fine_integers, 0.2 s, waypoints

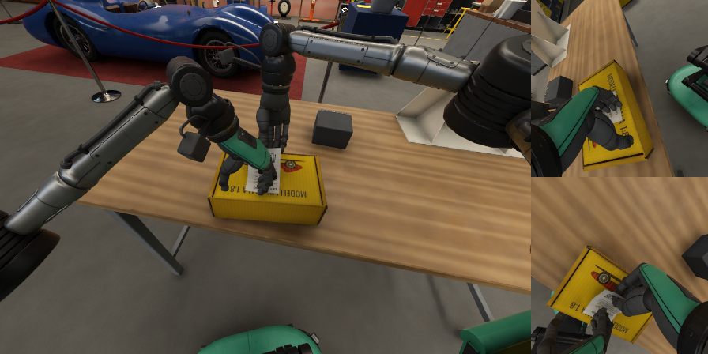R 525 -94 902, -70 21 -69, 66 -20 -73, 0, tips 15 39 124, 21 50 125, 3 49 123, -13 47 122, -28 49 110. L 437 -36 885, 2 20 -98, 8 98 20, 61, tips 15 -8 125, 21 -83 125, 4 -84 125, -12 -86 122, -27 -86 110. Base. Head -11 35. Camera 182 -17 1204, 65 -16 -75, -19 -98 5
52467,-9385,90210,-19380,-14402,6213,0,1515,3895,12383,2132,4991,12530,294,4894,12338,-1284,4736,12204,-2764,4921,10967,43660,-3622,88546,1290,31140,3110,6052,1508,-807,12468,2072,-8339,12537,390,-8378,12489,-1225,-8636,12172,-2720,-8602,11011,0,0,0,-2007,6196

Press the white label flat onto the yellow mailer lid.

52566,-9416,90241,-19380,-14392,6217,0,1615,3895,12383,2132,4991,12630,294,4794,12338,-1283,4729,12203,-2767,4916,10966,43659,-3496,88021,1316,31151,3354,6520,1521,-784,12467,2076,-8826,12538,390,-8778,12589,-1228,-8620,12171,-2799,-8895,10914,-22,-2,-1,-2010,6193
